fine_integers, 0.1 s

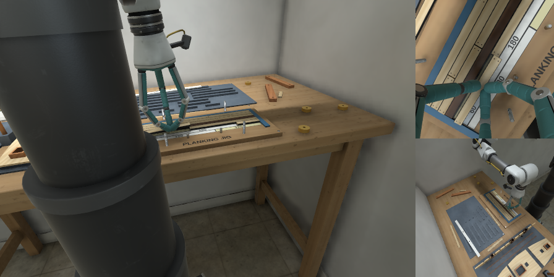R 251 -126 856, 10 -8 -99, -98 17 -12, 2, tips 0 -13 199, 5 3 199, -4 3 199. Base. Camera -206 -43 1070, 82 -31 -49, -39 -92 -6
25107,-12575,85564,-19983,23790,-2009,215,0,-1261,19871,453,283,19911,-350,279,19935,0,0,0

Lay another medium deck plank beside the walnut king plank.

25173,-12407,84997,-19971,23773,-2027,807,0,121,19379,-1234,-727,19112,1338,-829,19041,11,-2,0
